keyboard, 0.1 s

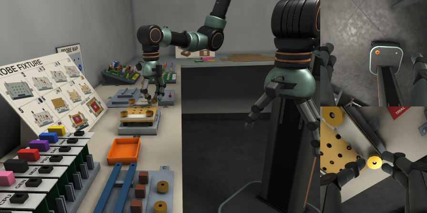R -38 265 817, 0 100 -1, 64 0 77, 27, tips 0 -22 145, 12 21 146, -12 21 146. L 249 234 425, 0 100 0, -61 0 79, 126, tips 0 75 145, 12 -74 147, -12 -74 147. Base. Camera 348, -2 35 94, 100 5 0

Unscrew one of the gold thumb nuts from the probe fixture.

R> x1
